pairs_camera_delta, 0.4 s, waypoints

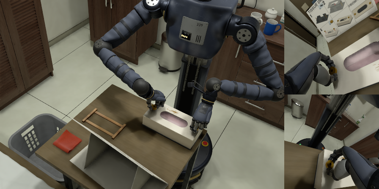R 60 62 1535, -6 72 69, 82 -36 45, 21, tips 15 29 124, 24 66 125, 6 65 125, -10 40 61, -21 40 56. L 256 157 1452, -4 72 69, 47 -60 65, 20, tips 17 -28 124, 23 -63 125, 6 -64 124, -10 -40 62, -21 -39 56. Base. Camera 1974, 5 -73 -69

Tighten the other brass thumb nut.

R: position x=+0 y=-1 z=+1 rotation rx=-2.8 ry=+35.6 rz=+33.1 grip=-15 thumb thumb_x=+1 thumb_y=+17 thumb_z=-5 index index_x=-1 index_y=-8 index_z=-2 middle middle_x=+0 middle_y=-7 middle_z=-2 ring ring_x=+0 ring_y=+1 ring_z=-4 little little_x=+0 little_y=+1 little_z=-3 | L: position x=+1 y=+1 z=-1 rotation rx=-2.5 ry=+34.8 rz=+33.9 grip=-15 thumb thumb_x=-2 thumb_y=-16 thumb_z=-4 index index_x=-1 index_y=+5 index_z=-1 middle middle_x=+0 middle_y=+7 middle_z=-2 ring ring_x=+0 ring_y=+0 ring_z=-4 little little_x=+0 little_y=-1 little_z=-3 | base forward=+0 left=+0 turn_left=+0.0
